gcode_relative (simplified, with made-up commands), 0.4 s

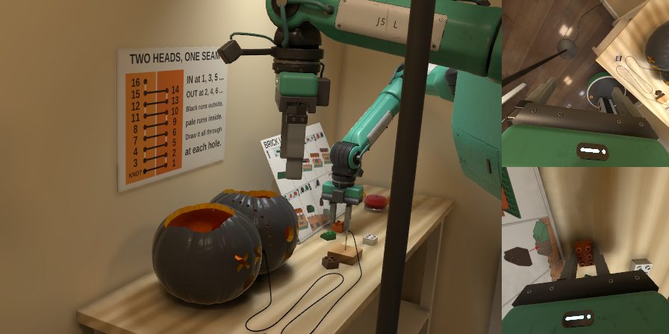R 335 -443 780, 0 0 -100, -89 45 0, 30. L 566 418 1164, 0 0 -100, 0 -100 0, 110. Base. Camera 636 1219 1345, -2 -97 -24, -100 1 5

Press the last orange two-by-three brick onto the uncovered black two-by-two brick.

T1 G91 G1 X-3.4 Y-7.8 Z39.5 A0.0 B0.0 C0.0 S0.1
